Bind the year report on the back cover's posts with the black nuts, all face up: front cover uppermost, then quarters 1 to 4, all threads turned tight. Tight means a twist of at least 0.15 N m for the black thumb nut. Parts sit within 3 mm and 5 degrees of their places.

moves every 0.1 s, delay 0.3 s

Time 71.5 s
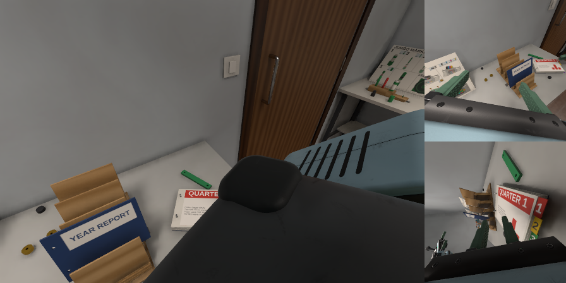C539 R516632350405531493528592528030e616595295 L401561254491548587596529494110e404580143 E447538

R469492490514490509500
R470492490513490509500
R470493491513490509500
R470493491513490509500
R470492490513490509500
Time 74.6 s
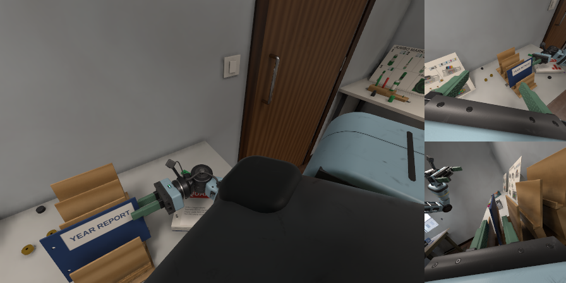C539 R450617324417500444447531579030e561623312 L402561254491548587596529494110e404580143 E447538

R500499500
R499493501
R499486502
R501483500
R502483497
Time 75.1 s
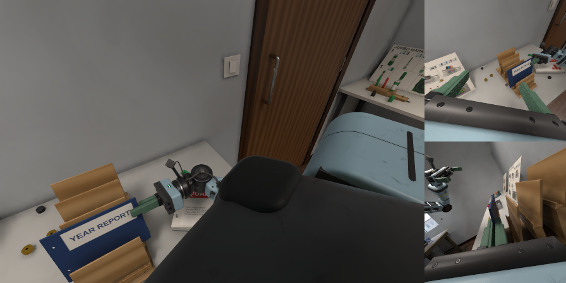C539 R450617324417500444447531579003e561623312 L402561254491548587596529494110e404580143 E447538

R502489497
R501496499499500501500
R500499500
hold
hold
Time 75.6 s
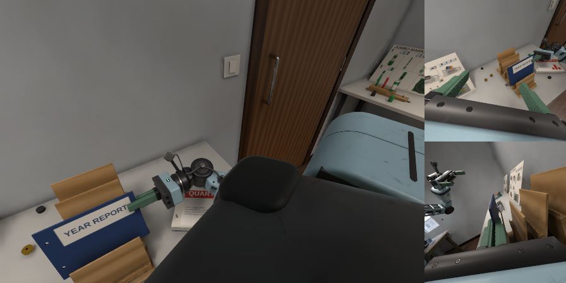C539 R450610323417501444447531579003e562622315 L402561254491548587596529494110e404580143 E447538

hold
R505492506497502499500
R512485513493504498500
R520483519488505496500
R526485522484506495500e522495497
R530489521483507495500
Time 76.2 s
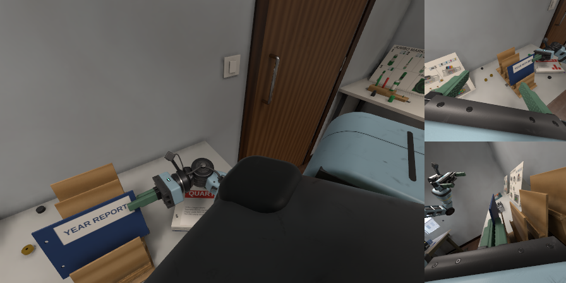C539 R451609324417499445448533579003e563622315 L402561254491548587596529494110e404580143 E447538

R532496517483508496500
R534502516483508496500
R535505514483507496500
R536508513483506495500
R537510512483507495500
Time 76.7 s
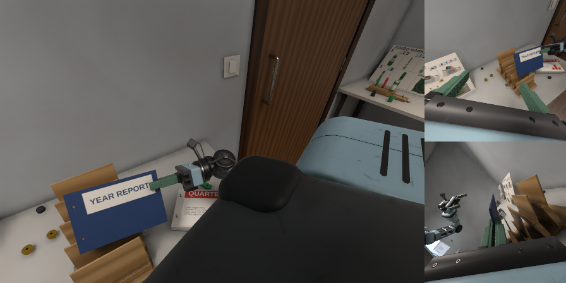C539 R465603335410494457462558572003e576619313 L401561254491548587596529494110e404580143 E447538

R538512512484507495500
R538514511484507494500
R538517511484507494500
R537519512484508493500
R536522512484508493500
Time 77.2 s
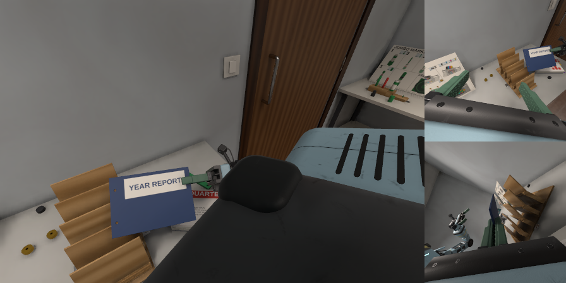C539 R485607342405492471477581554003e593615303 L401561254491548587596529494110e404580143 E447538

R536523512485508493500
R535526513485508492500
R535528513485508492500
R534528512486508492500
R531526511486508493500e508493493
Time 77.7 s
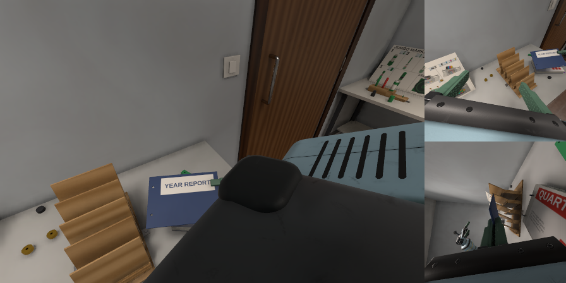C539 R505618349401500487496596529003e605608294 L401561254491548587596529494110e404580143 E447538

R525521509489506495500
R518515506492504497500
R509508503
hold
R500500499500500500500
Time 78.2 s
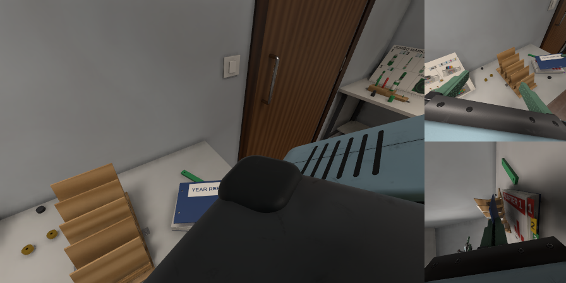C539 R521632356401512499512599504003e611603290 L401561254491548587596529494110e404580143 E447538

hold
R499500500
R493500500
R488501500
R485502500501500501500
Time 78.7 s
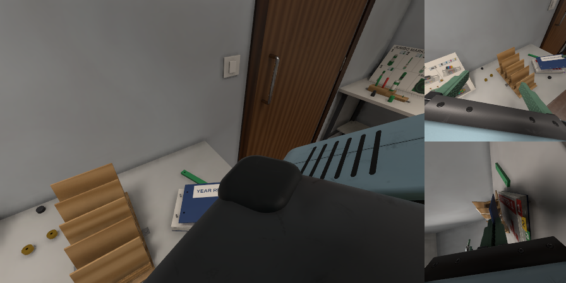C539 R524634356401514500514599500003e612602290 L401561254491548587596529494110e404580143 E447538

R485502500
R491503499
R497504500
R500505500
R500504500
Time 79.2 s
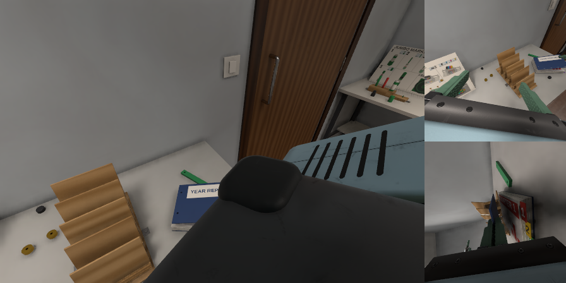C539 R518635356401513501513599501003e609604291 L401561254491548587596529494110e404580143 E447538

R500505500500500500500
R500506500500500499500
R500505500
R500502500500500499500
hold
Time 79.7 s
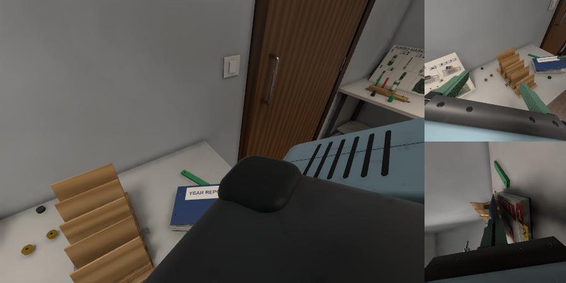C539 R517637356401513501513599501003e608606291 L401561254491548587596529494110e404580143 E447538

hold
R500500500500500500527
hold
hold
hold
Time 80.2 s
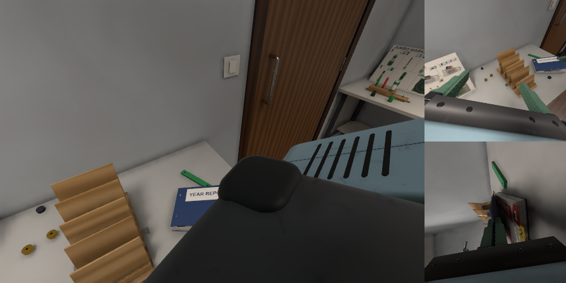C539 R517639356401515501515599501003e608605292 L401561254491548587596529494110e404580143 E447538

hold
hold
R500500500500500496500 L495500497498498499486
R500501500500500490500 L485501493495493498500
R501501500500500486500 L477503488493489497481
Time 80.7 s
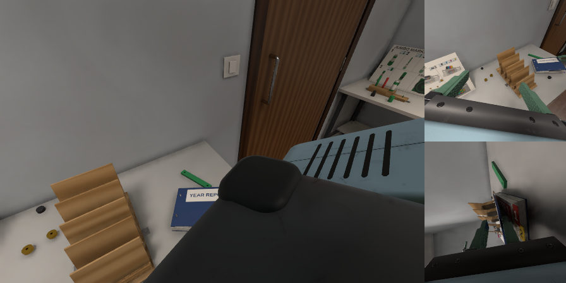C539 R517639356401515501515599501030e608606292 L401561254491548587596529494110e404580143 E447538

R501502500499500485500 L472505485490487496500
R503502500499500485500 L470507483489486496486
R506502501500500486500 L470508483489486496500
R514500500500500490500 L470509482489486496486
R526499499 L471510481489485496500
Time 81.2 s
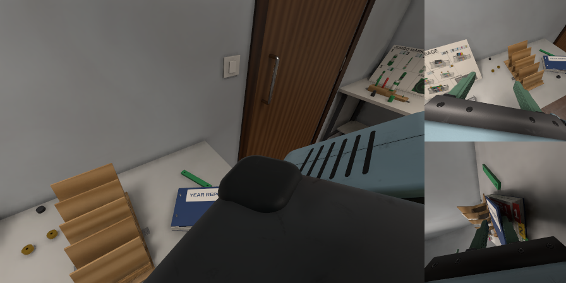C539 R517640356405532501532595501030e614596297 L392562249481557580597524505083e403576143 E447538

R531493499 L471512480490484497486
R529485499 L470513479490484497500
R510482500502500499500 L469515477490484498500
R483487503505499495500 L468518475490484498500
R463492504509497493500 L469518475491484499500
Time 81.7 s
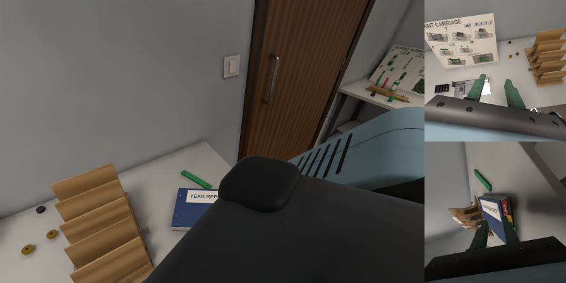C539 R529638356411546501546589500030e621586298 L374568238465574557593521530042e401571143 E447538

R454497502512496492500 L470517476490484499500
R460499500511497493500 L477513480491486499500
R473499499508498495500 L487506488494491499500
R483500499505499496500 L494501493497494499500
R486501500505500496500 L496501495497495499500
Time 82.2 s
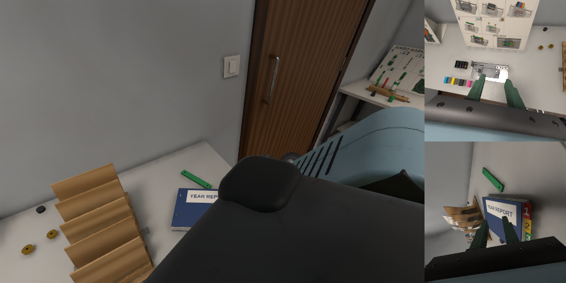C539 R515633357416554505555582515030e621577309 L358577225455584531581525552042e401569142 E447538

R485501499504499496500e486479529 L496502495497495499500
R484501498504499496500e487488522 L495502495497495500500
R483501497503500495500 L496501497498497500500
R483500496502501493500 L499500499
R483500498503502492500
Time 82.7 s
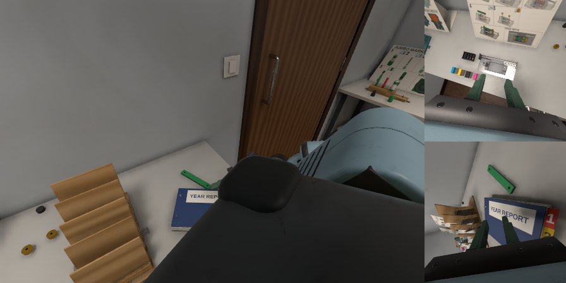C539 R506633356421560509560576524030e615564326 L354579221453586520575527560042e399568145 E447538

R483501497503503491500e487518508
R482500497502504490500e482513514
R482498497501504489500
R483496498502505489500
R485496498503504489500e476520512
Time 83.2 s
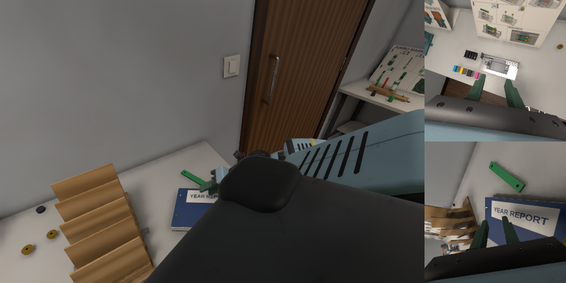C539 R497634354431570515571565526030e608571331 L354579220453586518574528561042e399568145 E447538

R484495497504504490500e475526508
R483495495504503490500e470532506
R480497494505503488500e461539504
R480501491506503487500
R482501490507502489500 L499499500500500500500
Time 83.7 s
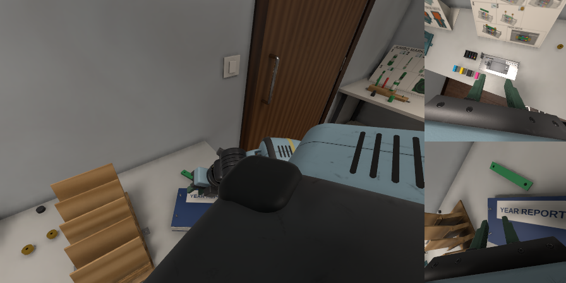C539 R488632353448581525585548522030e596581338 L354579220453586518574528561042e399569145 E447538

R488504491505501492500
R494502495502501496500
L501499500
hold
hold
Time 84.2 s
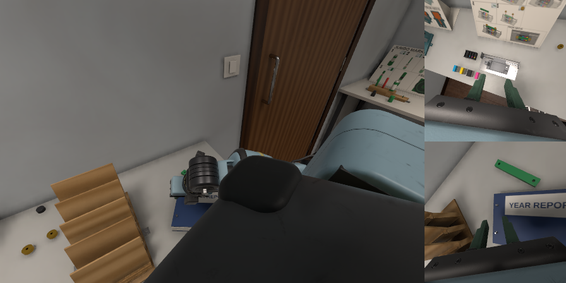C539 R480632349464586535593530523030e576598339 L354579220453587518574528561042e399568146 E447538

B500500499
B500500493
B499499483
B498499472
B497498462
B496498453
